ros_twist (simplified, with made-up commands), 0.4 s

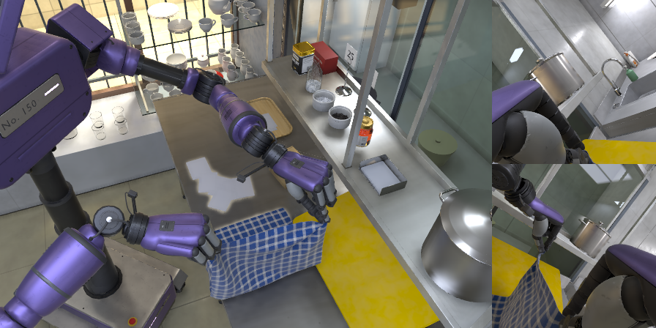R 785 -63 357, 45 21 -87, 81 31 49, 0, tips 26 61 218, 30 83 218, 11 79 110, -18 75 98, -39 74 89. L 1056 206 350, 55 -11 -83, -81 17 -56, 0, tips 27 -65 219, 29 -88 219, 11 -79 109, -18 -75 97, -39 -73 89. Camera 1171 -641 1476, -29 62 -73, 91 42 -1

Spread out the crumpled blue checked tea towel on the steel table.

right_twist: {linear: {x: -0.067, y: 0.075, z: 0.096}, angular: {x: 0.00, y: 0.00, z: 0.00}}
right_gripper: {position: 0.000}
right_thumb: {thumb_x: 0.000, thumb_y: 0.000, thumb_z: 0.000}
right_index: {index_x: 0.000, index_y: 0.000, index_z: 0.000}
right_middle: {middle_x: 0.000, middle_y: 0.000, middle_z: 0.000}
right_ring: {ring_x: 0.000, ring_y: 0.000, ring_z: 0.000}
right_little: {little_x: 0.000, little_y: 0.000, little_z: 0.000}
left_twist: {linear: {x: -0.065, y: 0.076, z: 0.101}, angular: {x: 0.00, y: 0.00, z: 0.00}}
left_gripper: {position: 0.000}
left_thumb: {thumb_x: 0.000, thumb_y: 0.000, thumb_z: 0.000}
left_index: {index_x: 0.000, index_y: 0.000, index_z: 0.000}
left_middle: {middle_x: 0.000, middle_y: 0.000, middle_z: 0.000}
left_ring: {ring_x: 0.000, ring_y: 0.000, ring_z: 0.000}
left_little: {little_x: 0.000, little_y: 0.000, little_z: 0.000}
